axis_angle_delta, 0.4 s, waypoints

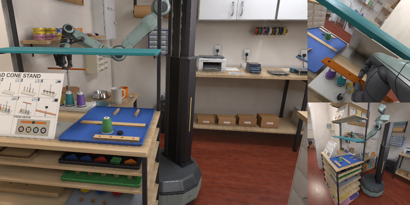R 682 -150 1083, -4 8 -100, 72 70 3, 6, tips 23 38 128, 24 72 130, 8 54 76, -13 51 67. Base. Camera 1096 1293 1327, -57 -76 -31, -80 60 0

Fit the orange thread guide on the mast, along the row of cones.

position: -0.1 0.0 -0.3; rotation: 0.97 -0.22 0.03 0.2; gripper: 0.0; thumb: 0.1 0.9 -0.4; index: 0.2 -1.0 -0.5; middle: 0.0 -0.1 0.1; ring: 0.0 0.0 0.0
base: 0.0 0.0 0.0
